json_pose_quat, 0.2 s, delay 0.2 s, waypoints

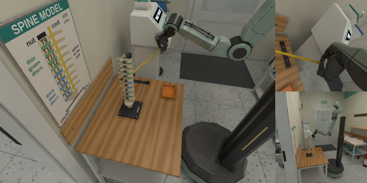R 590 58 308, -5 -18 -98, 83 -55 6, 0, tips 22 45 128, 25 65 130, 8 54 76, -14 51 68. Base. Camera 164 888 825, 43 -56 -71, -80 -60 -1
{"arm": {"position": [0.590, 0.058, 0.308], "rotation": [0.070, 0.877, 0.471, -0.066], "gripper": 0.000, "thumb": [0.022, 0.045, 0.128], "index": [0.025, 0.065, 0.130], "middle": [0.008, 0.054, 0.076], "ring": [-0.014, 0.051, 0.068]}, "base": [0.000, 0.000, 0.000]}

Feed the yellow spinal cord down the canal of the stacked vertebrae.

{"arm": {"position": [0.588, 0.061, 0.373], "rotation": [0.128, 0.799, 0.576, -0.115], "gripper": 0.001, "thumb": [0.027, 0.065, 0.117], "index": [0.029, 0.047, 0.119]}, "base": [0.001, 0.000, 0.000]}
